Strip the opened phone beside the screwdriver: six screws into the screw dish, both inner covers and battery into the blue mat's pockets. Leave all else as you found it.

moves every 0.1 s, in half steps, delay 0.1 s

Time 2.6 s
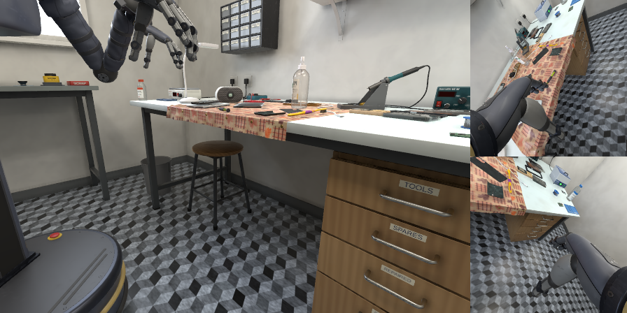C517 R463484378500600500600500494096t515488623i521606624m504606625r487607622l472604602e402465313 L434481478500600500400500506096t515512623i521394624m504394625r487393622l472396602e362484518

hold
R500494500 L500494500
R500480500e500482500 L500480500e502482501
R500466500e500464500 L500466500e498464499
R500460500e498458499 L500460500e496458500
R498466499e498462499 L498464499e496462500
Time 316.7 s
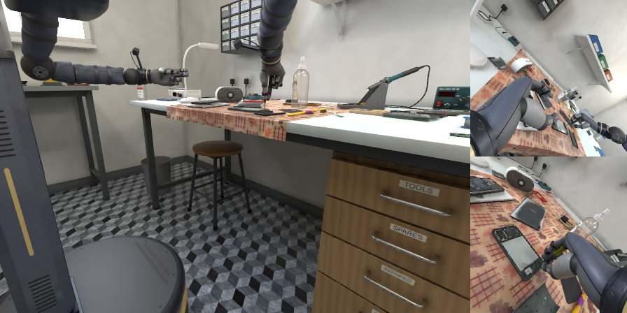C517 R526508470496598519531483594002t515539624i525558625m506553625r490543556l478542551e519440363 L441486519585500447447500415035t515478624i524428625m506428625r490460566l478461559e330483471

hold
hold
hold
R499522497496492502500
R501522498496484502500
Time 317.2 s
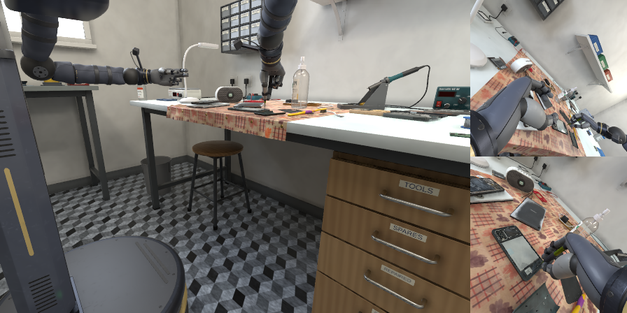C517 R526508470496598519531483594002t515539624i525558625m506554625r490543556l478542551e519440363 L441486519585500447447500415035t515478624i524428625m506428625r490460566l478461559e330483471

R499522497497480501500
R499522497497480501500
R499522497497482501500
R500522496497484501500e504490517
R499522497497490501500e503490514
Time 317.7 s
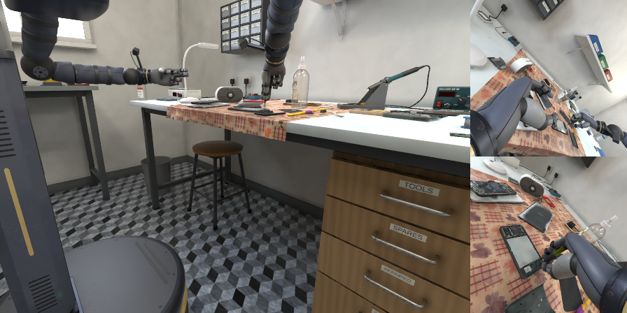C517 R526508471494598518515484598002t516539624i525558625m506553625r490543556l478542551e521434366 L441486519585500447447500415035t515478624i524428625m506428625r490460566l478461559e330483471

R499522497e500500507
hold
hold
hold
hold
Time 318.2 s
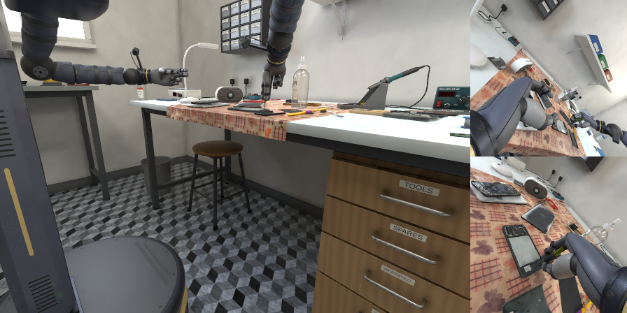C517 R526508471493598517511484598002t516539624i525558625m506553625r490543556l478542551e522432367 L441486519585500447447500415035t515478624i524428625m506428625r490460566l478461559e330483471

Rt504515495i497487495
hold
hold
hold
R500522496496492500500
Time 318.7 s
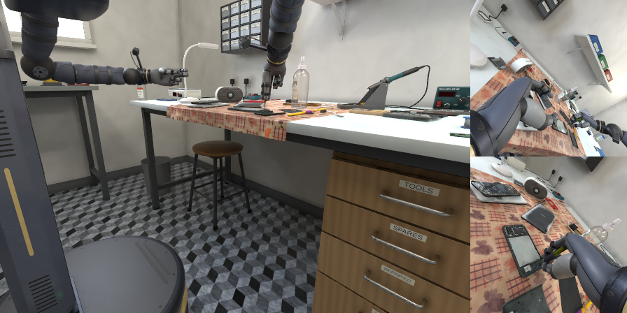C517 R526508471493598517511484598002t516538624i525557625m506553625r490543556l478542551e522432367 L441486519585500447447500415035t515478624i524428625m506428625r490460566l478461559e330483471

R500522496496484500500
R501522498497480501500
R501522498497480501500
R499522497497482501500
R499522497497482501500t501516494i497491497m499494496
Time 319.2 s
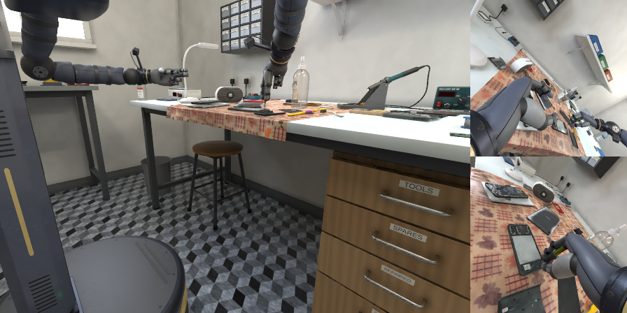C517 R527508471491598516498484599002t516539624i525557625m506553625r490543556l478542551e521435368 L441486519585500447447500415035t515478624i524428625m506428625r490460566l478461559e330483471

R499522497497488501500e496512507
hold
hold
Rm500499500
hold
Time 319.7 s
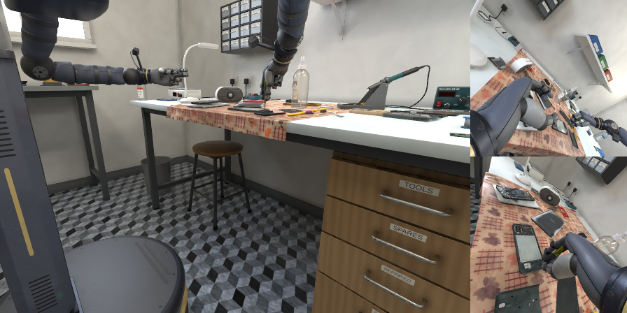C517 R526508471490598515490484598000t515539624i525558626m505549622r490543556l478542551e520437369 L441486519585500447447500415035t515478624i524428625m506428625r490460566l478461559e330483471

hold
Rm500498499
hold
hold
hold
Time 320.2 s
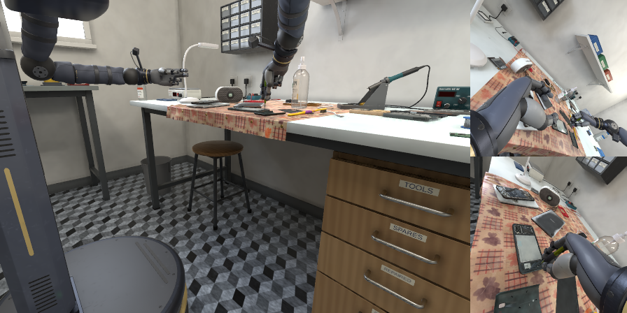C517 R527508471490598515490484598000t515539624i525558626m505549623r490543556l478542551e520437369 L441486519585500447447500415035t515478624i524428625m506428625r490460566l478461559e330483471

hold
hold
hold
hold
hold
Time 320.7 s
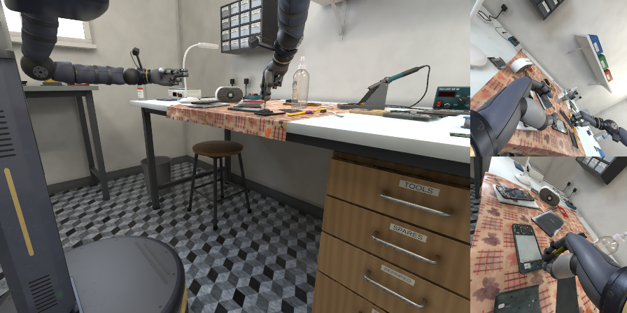C517 R527508471490598515490484598000t515540624i525558626m505549623r490543556l478542551e520437369 L441486519585500447447500415035t515478624i524428625m506428625r490460566l478461559e330483471

hold
hold
hold
hold
hold
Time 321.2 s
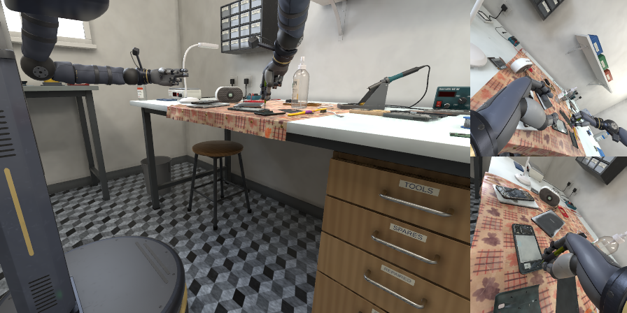C517 R527508471490598515490484598000t515540624i525558626m505549623r490543556l478542551e520437369 L441486519585500447447500415035t515478624i524428625m506428625r490460566l478461559e330483471

hold
hold
hold
hold
hold
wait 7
